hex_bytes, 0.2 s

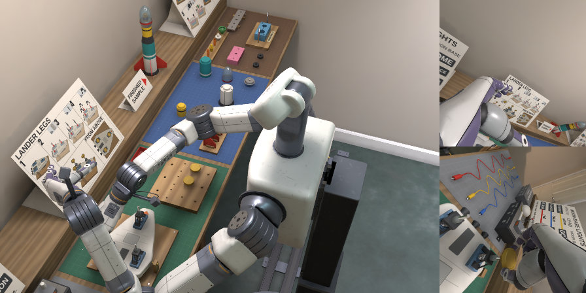R -350 1362 927, -43 89 14, -31 0 -95, 21, tips 15 21 124, 15 71 125, 7 45 63, -10 43 56, -22 41 51. L -370 1006 882, 13 26 96, 96 -26 -6, 96, tips 15 12 123, 21 -106 124, 4 -106 125, -13 -107 122, -28 -104 102. Camera 2364, 1 72 69, 100 -1 0

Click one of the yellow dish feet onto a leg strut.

800800800800800800EFF7E37978367EF867846800800800800800800800800800800800800800800800000800800800800800800800800800800800800800800800
